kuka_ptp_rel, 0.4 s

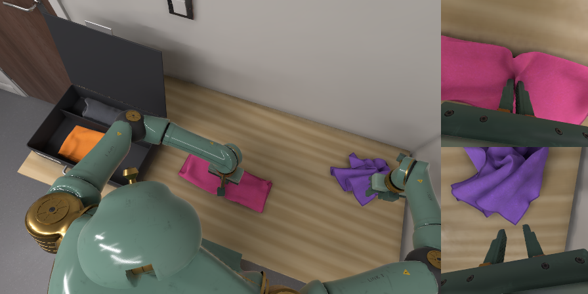R joints 101 59 -121 67 -99 78 -26, 514 -503 888, 0 0 -100, 16 -99 0, 31. L joints 79 9 -103 92 97 -89 110, 402 -14 816, 0 -1 -100, 6 100 -1, 6. Torso joints 330. Base. Camera 76 -100 1838, 39 13 -91, 36 -93 2

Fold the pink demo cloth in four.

R: PTP_REL {A1 0.12, A2 0.19, A3 -0.03, A4 0.33, A5 -0.12, A6 -0.03, A7 0.16}
L: PTP_REL {A1 2.33, A2 0.54, A3 0.50, A4 2.55, A5 2.40, A6 -1.54, A7 1.85}
L: GRIP(7.0)
